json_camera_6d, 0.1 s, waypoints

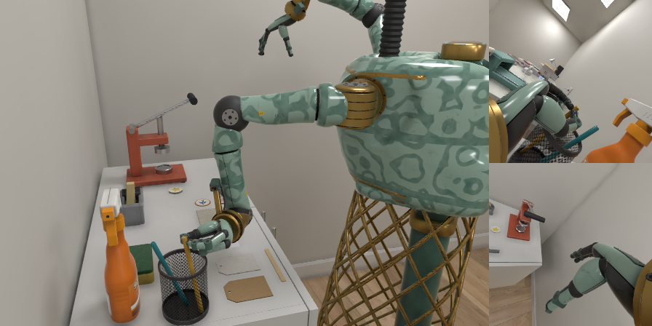R 95 -335 1163, 0 93 36, -86 -18 47, 81, tips 13 -10 103, 18 89 104, 3 90 105. L -99 135 624, -81 16 -56, -58 -11 81, 0, tips 15 -30 92, 16 -43 90, 6 -38 53. Camera 482, 0 -93 -36
{"right": {"position": [0.095, -0.335, 1.163], "rotation": [-0.503, 0.313, -0.805, -0.864, -0.179, 0.470], "gripper": 0.081, "thumb": [0.013, -0.010, 0.103], "index": [0.018, 0.089, 0.104], "middle": [0.003, 0.090, 0.105]}, "left": {"position": [-0.099, 0.135, 0.624], "rotation": [-0.065, -0.982, -0.179, -0.579, -0.109, 0.808], "gripper": 0.000, "thumb": [0.015, -0.030, 0.092], "index": [0.016, -0.043, 0.090], "middle": [0.006, -0.038, 0.053]}}

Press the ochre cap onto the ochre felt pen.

{"right": {"position": [0.094, -0.335, 1.163], "rotation": [-0.504, 0.312, -0.805, -0.864, -0.181, 0.470], "gripper": 0.081, "thumb": [0.013, -0.010, 0.103], "index": [0.018, 0.089, 0.104], "middle": [0.003, 0.090, 0.105]}, "left": {"position": [-0.105, 0.135, 0.628], "rotation": [-0.121, -0.974, -0.192, -0.545, -0.096, 0.833], "gripper": 0.000, "thumb": [0.015, -0.045, 0.082], "index": [0.020, -0.031, 0.081], "middle": [0.006, -0.037, 0.054]}}
